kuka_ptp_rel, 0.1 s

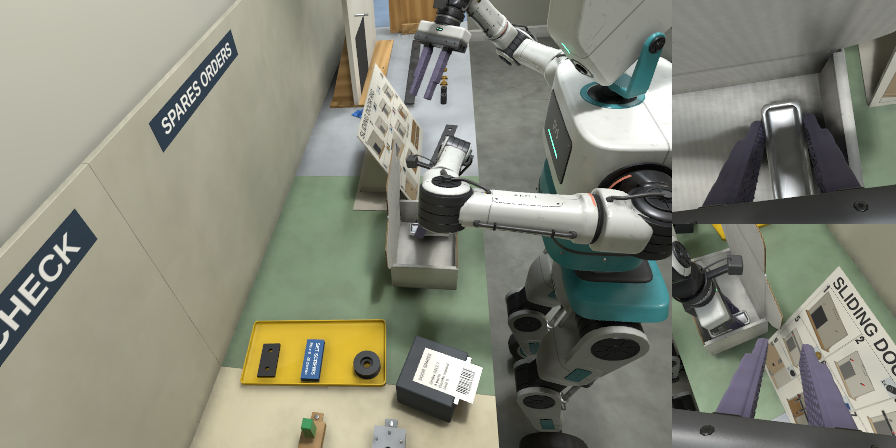R joints 57 68 -15 116 -73 97 -9, 418 -265 323, 35 52 -78, 83 -56 0, 34. L joints 94 0 -108 99 -108 75 104, 414 -64 34, 31 0 -95, 0 -100 0, 41. Torso joints 386. Base. Camera 372 793 891, 22 -69 -69, -97 -18 -14

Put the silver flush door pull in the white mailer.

L: PTP_REL {A1 -0.32, A2 -0.11, A3 -0.29, A4 -0.21, A5 -0.33, A6 -0.23, A7 0.07}
L: GRIP(33.6)
